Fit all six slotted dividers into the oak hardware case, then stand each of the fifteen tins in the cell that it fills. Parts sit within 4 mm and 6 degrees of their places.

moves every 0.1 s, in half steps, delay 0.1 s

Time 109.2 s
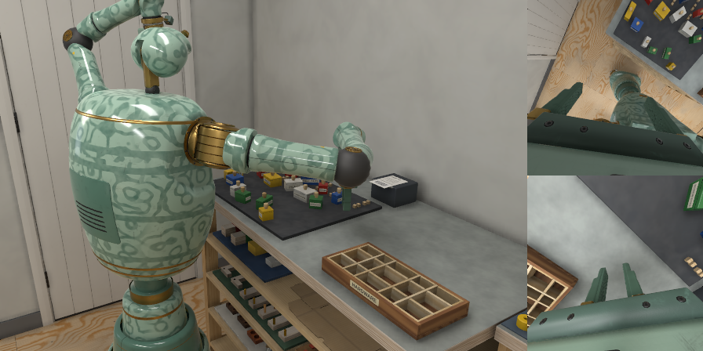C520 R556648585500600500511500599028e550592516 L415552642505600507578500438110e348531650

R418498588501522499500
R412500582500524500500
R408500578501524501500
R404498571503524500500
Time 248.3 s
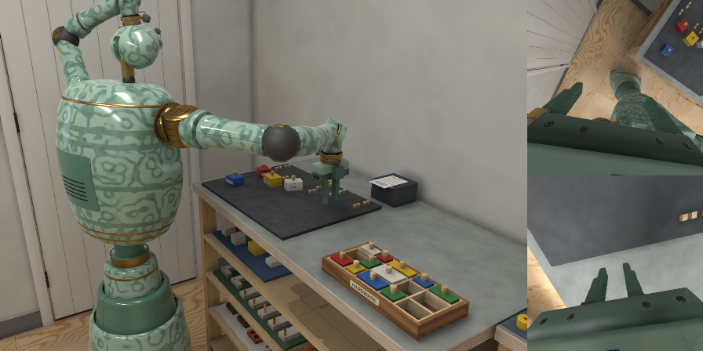C520 R547649599500600500584500554028e513582539 L384552692505600508579500438110e318532700

R452500616
R446496614503498500500
R439498610503496500500
R433500607
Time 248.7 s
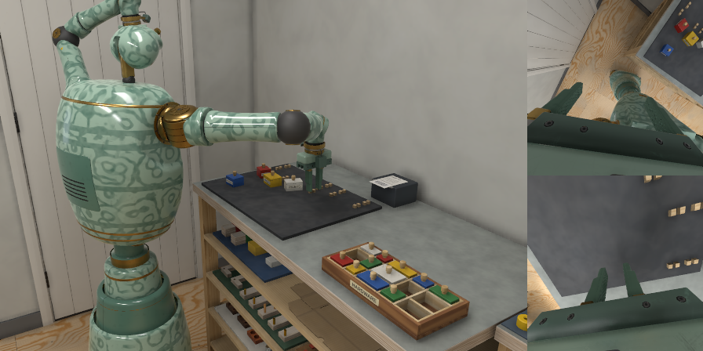C520 R535649624500600500584500555028e520577558 L384552692505600508579500438110e318532700

R429500603501498501500e511478597
R422498599501498501500e504478599
R419496596
R414498589501498499500
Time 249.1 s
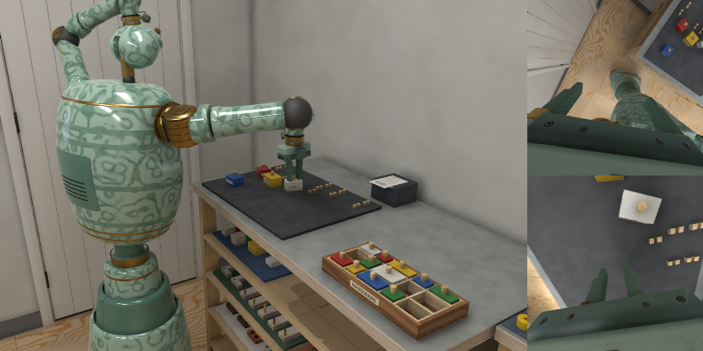C520 R519649646500600500583500556028e521573580 L384552692505600508579500438110e318532700

R410498585
R407498580501496501500
R399498576
R396500567
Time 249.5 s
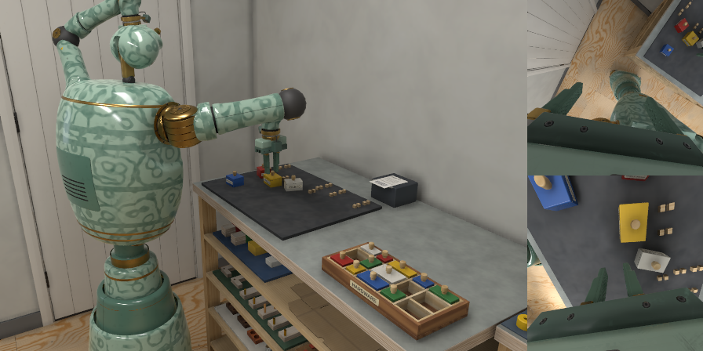C520 R496649666500600499582500558028e516572601 L384552692505600508579500438110e318532700

R395498563501498501500e456488588
R401500553
R412502541501498499500
R433506528
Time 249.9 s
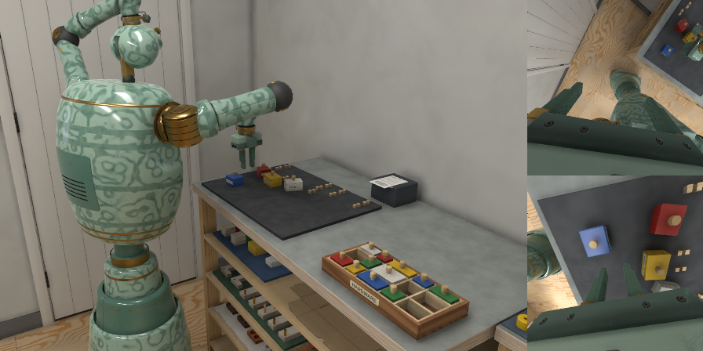C520 R477649677500600499581500558028e506570619 L384552692505600507579500438110e318532700

R457508517501498501500
R479506508
hold
hold
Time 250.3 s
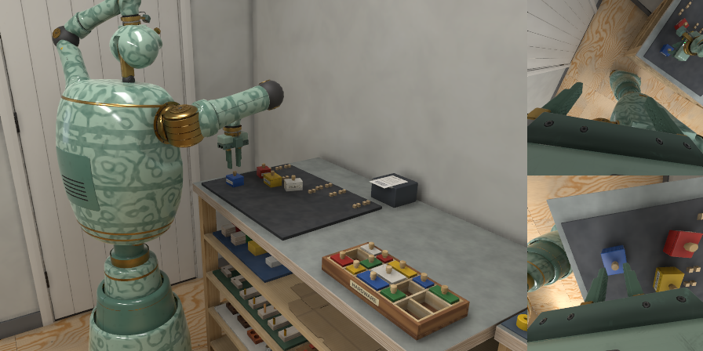C520 R469650681500600500581500559028e503571623 L384552692505600507579500438110e318532700

R501500499
hold
hold
R501500499
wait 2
R500508497500504500500
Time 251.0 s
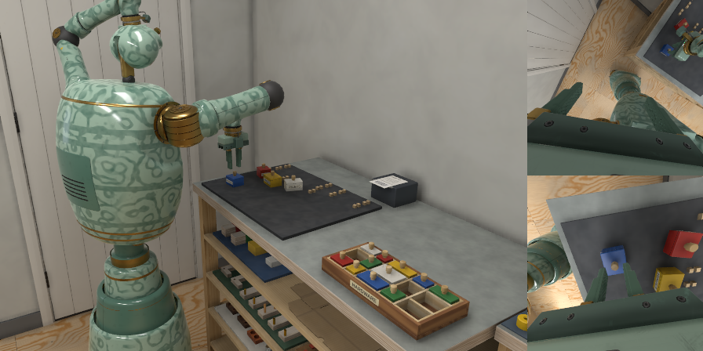C520 R469651680500600500580500559028e503571623 L384552692505600507579500438110e318532700

R500520494500508500500
R498528496
R499530499
R500522500
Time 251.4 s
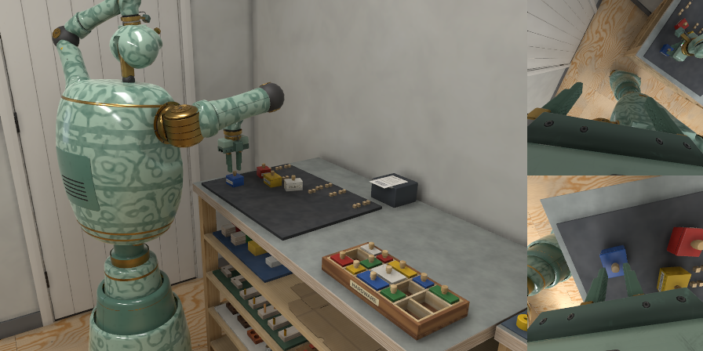C520 R469656680500600500583500556028e503574623 L384552692505600507579500438110e318532700

R500512500
hold
hold
R500498497501500499472
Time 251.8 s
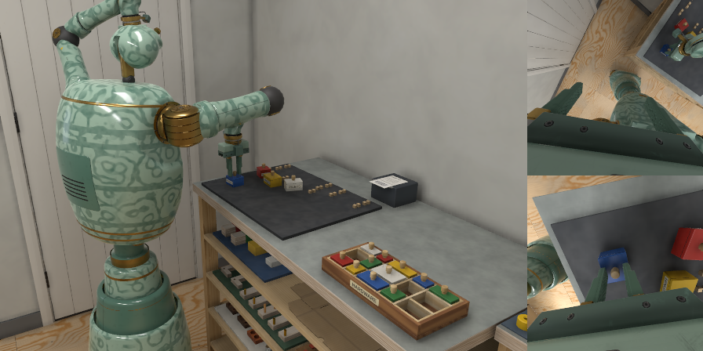C520 R469658680500600500583500556028e503575624 L384552692505600507579500438110e318532700

hold
R499500499500500500500
hold
R500498500
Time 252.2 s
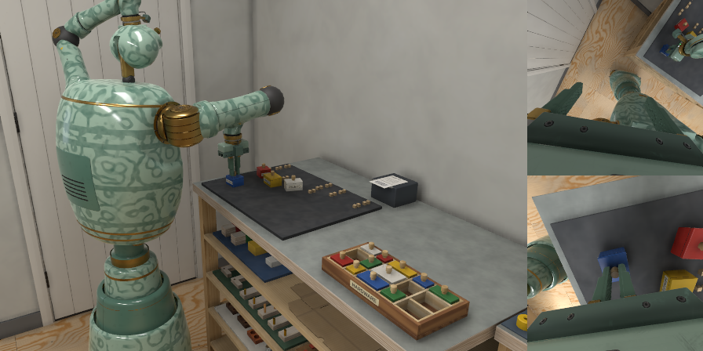C520 R469658680500600500583500556013e503575624 L384552692505600507579500438110e318532700

R500486500
R500470500
R499448499
R499432499
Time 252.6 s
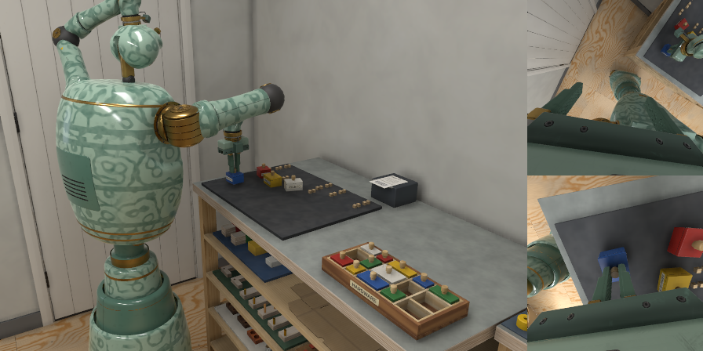C520 R469652680500600500583500556013e504571622 L384552692505600507579500438110e318532700

R500436500
R500454500
R500476500
hold
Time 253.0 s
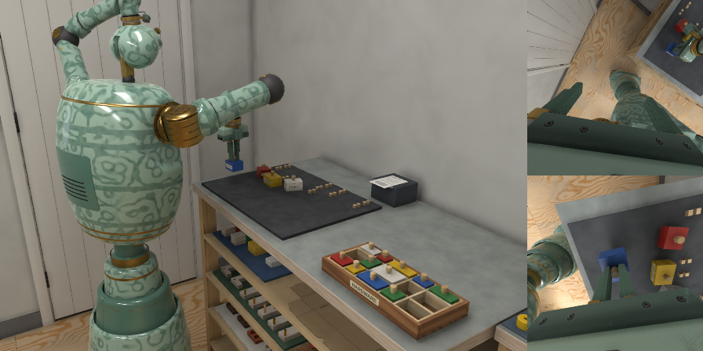C520 R469642680500600500582500557013e504565621 L384552692505600507579500438110e318532700

R500498500
hold
hold
hold
R499498499
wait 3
R522490491
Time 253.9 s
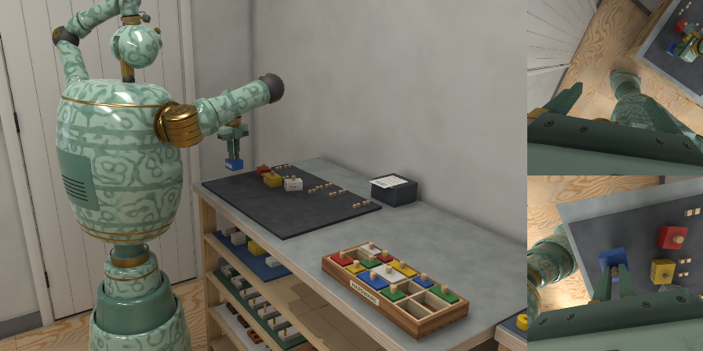C520 R469641680500600500582500557013e503565621 L384552692505600507579500438110e318532700

R549482477500502500500
R575484460
R594492448
R603498440
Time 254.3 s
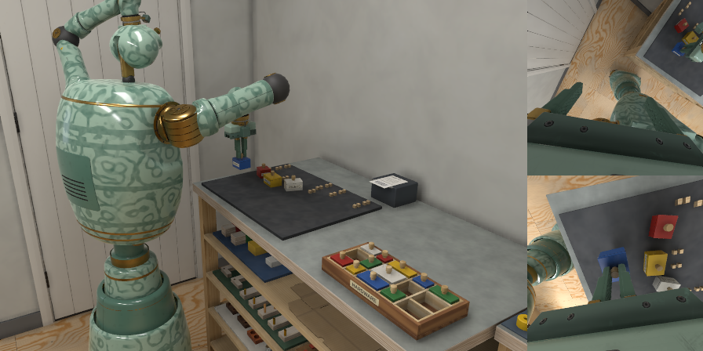C520 R482639674500600500583500556013e511565608 L384552692505600507579500438110e318532700

R602500434
R598500430497502500500e531508414
R595498424e524506413
R591498420499502499500e519510409
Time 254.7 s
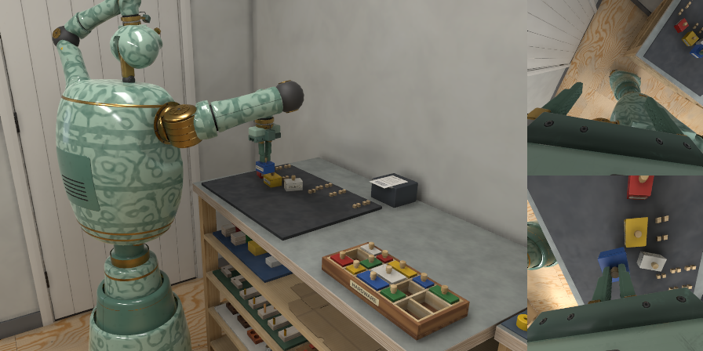C520 R506639657499600500583500555013e519567588 L384552692505600507579500438110e318532700

R589498416e514514406
R585500412e507516408
R580498408499502499500
R577498405
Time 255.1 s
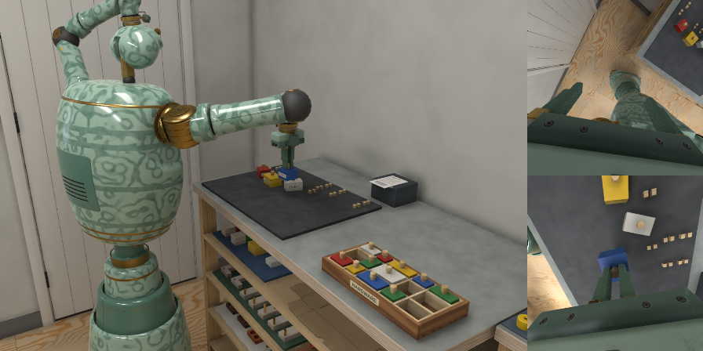C520 R523639641500600501584500555013e520571567 L384552692505600507579500438110e318532700

R574498402
R569498400497502500500
R563498397
R560498395
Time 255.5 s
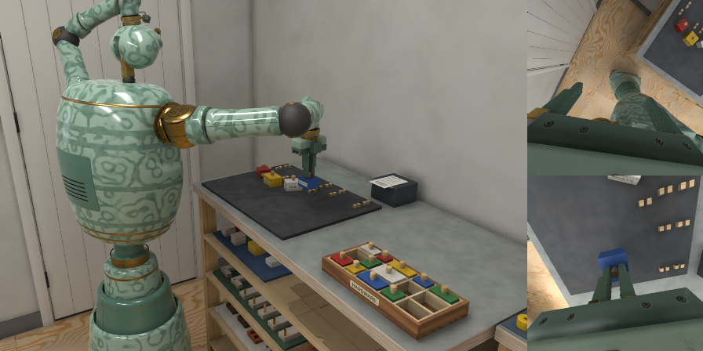C520 R538639619500600500584500554013e517577549 L384552692505600507579500438110e318532700

R554498392500502500500
R548498389
R547498388499502499500
R541498385
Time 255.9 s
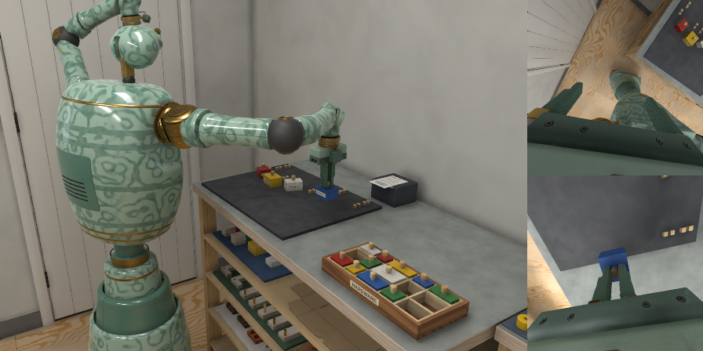C520 R550639595500600501585500553013e510582533 L384552692505600507579500438110e318532700

R535498383497502500500
R531498381
R527498380e462530459
R520496382
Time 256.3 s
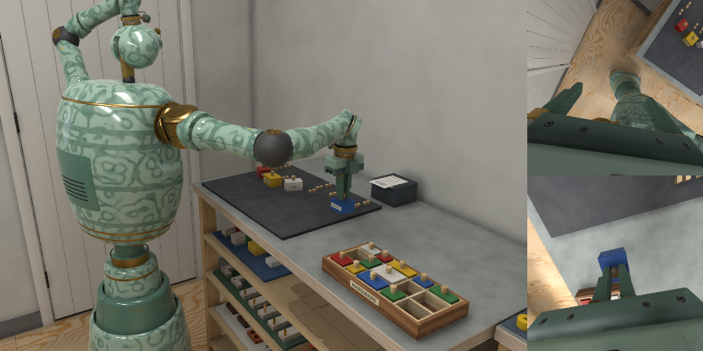C520 R558639569500600500585500552013e502588522 L384552692505600507579500438110e318532700

R515498381499502501500
R510500381
R504504384e467526474
R499516401499502499500
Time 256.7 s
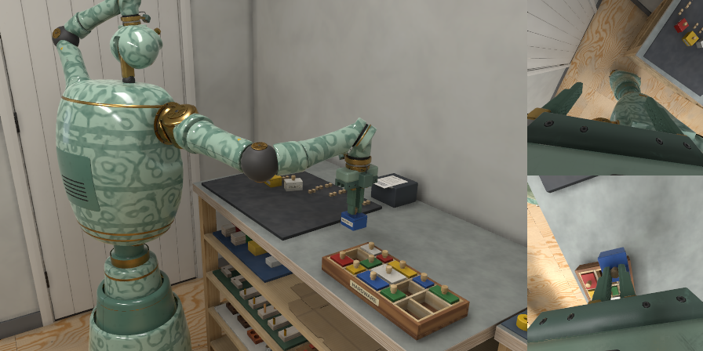C520 R561639543499600500586500552013e494593515 L384552692505600507579500438110e318532700

R497530424
R500534459
R501532487
R500518500
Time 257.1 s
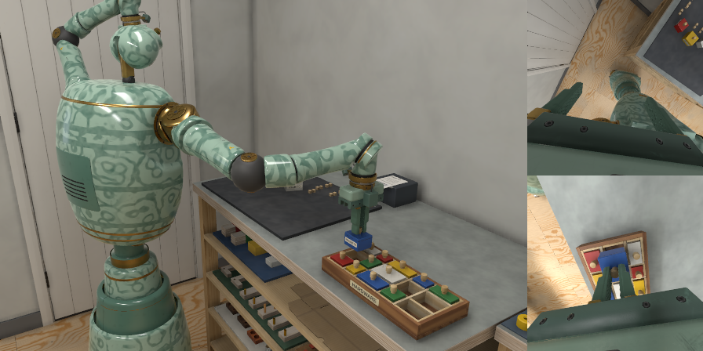C520 R560647530500600500586500551013e491597513 L384552692505600507579500438110e318532700

hold
hold
hold
R500500500
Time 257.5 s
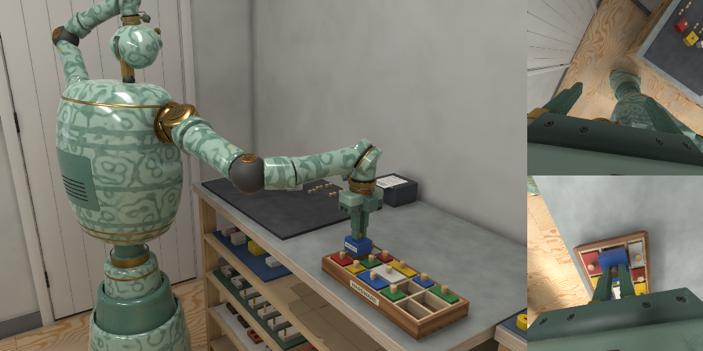C520 R560648530500600500586500551013e491597513 L384552692505600507579500438110e318532700

R500504500
R501508501
R501510501
R500508500500502500500e500510503
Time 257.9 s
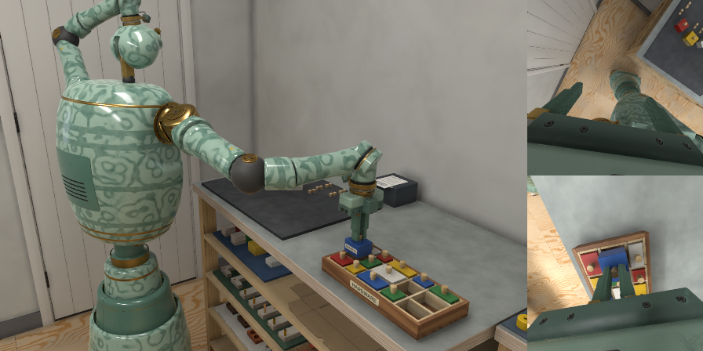C520 R561649530500600500586500551013e491597513 L384552692505600507579500438110e318532700

R500508500
R500510500
R500510500
R499510499
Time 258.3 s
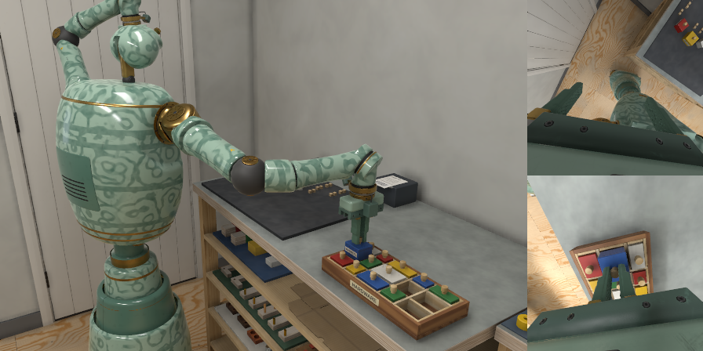C520 R561652530500600500586500550013e491598514 L384552692505600507579500438110e318532700

R499510499
R500510500
R500510500
R500508500
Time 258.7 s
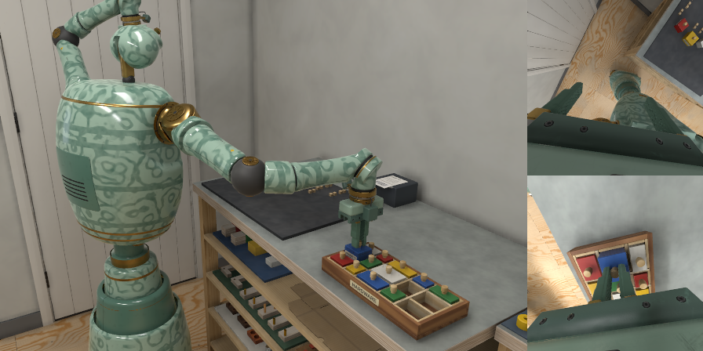C520 R561654530500600500586500550013e491599514 L384552692505600507579500438110e318532700

R500508500
R499510499
R499510499
R500510500
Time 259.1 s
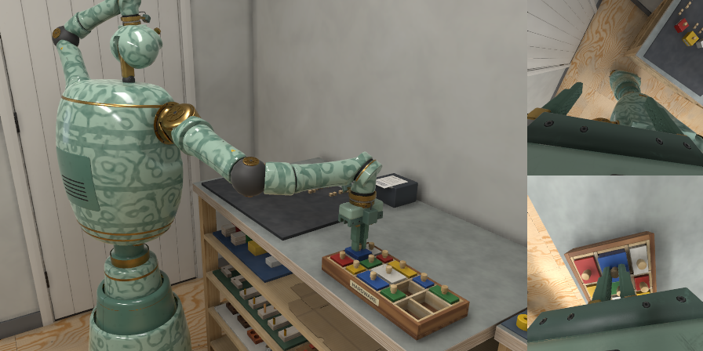C520 R561657530500600500586500550013e491599514 L384552692505600507579500438110e318532700

R499508501
R499506501
R499504499500500500512
R499502499
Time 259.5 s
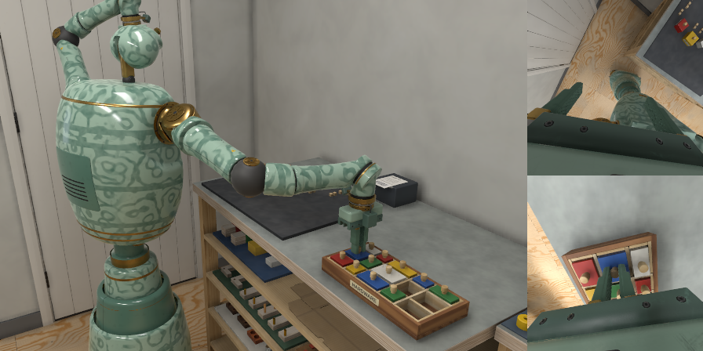C520 R561659530500600500586500550026e491599514 L384552692505600507579500438110e318532700

hold
R500500500
hold
hold
R499472501
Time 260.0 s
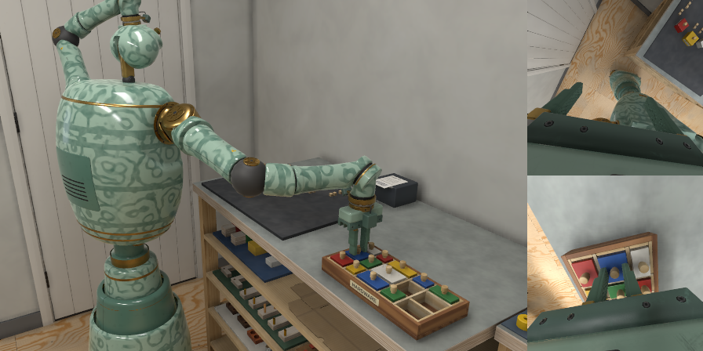C520 R561658530499600500586500550025e491599514 L384552692505600507579500438110e318532700

R498446511500500500503
R495450550e506488503
R489468591500502500500e517486511
R484484614500504500500e523484516
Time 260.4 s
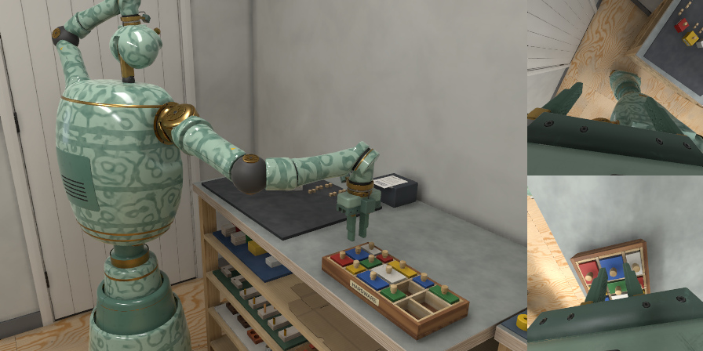C520 R559649544500600500587500549028e493596515 L384552692505600508579500438110e318532700

R480494618500504500500
R477498618
R476500620501504501500
R475500621503504500500
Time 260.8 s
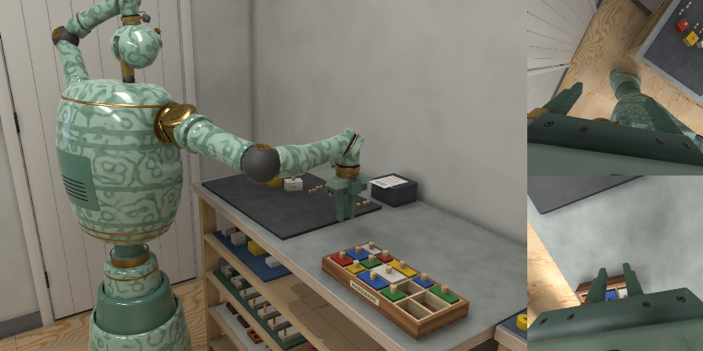C520 R555648567500600499588500547028e500590521 L384552692505600508579500438110e318532700

R473500620503504500500
R470500617
R468502620501504499500
R465502620
